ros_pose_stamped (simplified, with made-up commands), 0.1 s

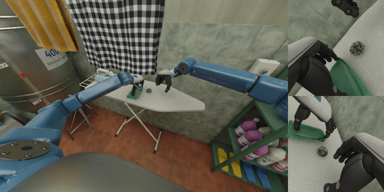R 808 142 985, 5 9 -99, 54 83 11, 80, tips 21 16 177, 30 117 178, 6 117 178, -18 118 173, -39 121 155. L 780 356 927, 25 19 -95, -96 16 -22, 123, tips 21 5 177, 29 -138 179, 6 -139 178, -18 -138 173, -38 -133 153. Camera 137 34 1460, 70 28 -66, 37 -93 0
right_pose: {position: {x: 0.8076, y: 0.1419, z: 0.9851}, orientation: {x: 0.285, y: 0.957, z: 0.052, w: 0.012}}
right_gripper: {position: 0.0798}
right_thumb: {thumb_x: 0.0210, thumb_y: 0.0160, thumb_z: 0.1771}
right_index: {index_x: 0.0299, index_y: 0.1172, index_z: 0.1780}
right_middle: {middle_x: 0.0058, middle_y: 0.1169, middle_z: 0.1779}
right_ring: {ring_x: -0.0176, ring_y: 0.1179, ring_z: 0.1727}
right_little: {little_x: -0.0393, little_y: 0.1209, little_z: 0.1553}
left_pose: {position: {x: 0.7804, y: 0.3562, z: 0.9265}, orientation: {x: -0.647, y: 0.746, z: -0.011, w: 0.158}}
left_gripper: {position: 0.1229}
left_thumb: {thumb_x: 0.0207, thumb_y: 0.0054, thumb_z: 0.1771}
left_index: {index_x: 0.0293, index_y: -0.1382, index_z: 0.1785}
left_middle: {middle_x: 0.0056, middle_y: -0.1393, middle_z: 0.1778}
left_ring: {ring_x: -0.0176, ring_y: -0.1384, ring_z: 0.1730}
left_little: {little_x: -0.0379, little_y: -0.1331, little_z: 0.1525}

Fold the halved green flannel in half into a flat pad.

right_pose: {position: {x: 0.8077, y: 0.1421, z: 0.9848}, orientation: {x: 0.285, y: 0.957, z: 0.052, w: 0.012}}
right_gripper: {position: 0.0800}
right_thumb: {thumb_x: 0.0208, thumb_y: 0.0159, thumb_z: 0.1771}
right_index: {index_x: 0.0299, index_y: 0.1176, index_z: 0.1780}
right_middle: {middle_x: 0.0058, middle_y: 0.1171, middle_z: 0.1779}
right_ring: {ring_x: -0.0177, ring_y: 0.1176, ring_z: 0.1727}
right_little: {little_x: -0.0392, little_y: 0.1208, little_z: 0.1553}
left_pose: {position: {x: 0.7803, y: 0.3631, z: 0.9262}, orientation: {x: -0.685, y: 0.707, z: 0.003, w: 0.176}}
left_gripper: {position: 0.1075}
left_thumb: {thumb_x: 0.0216, thumb_y: -0.0067, thumb_z: 0.1786}
left_index: {index_x: 0.0293, index_y: -0.1338, index_z: 0.1792}
left_middle: {middle_x: 0.0055, middle_y: -0.1366, middle_z: 0.1778}
left_ring: {ring_x: -0.0176, ring_y: -0.1351, ring_z: 0.1730}
left_little: {little_x: -0.0390, little_y: -0.1362, little_z: 0.1510}
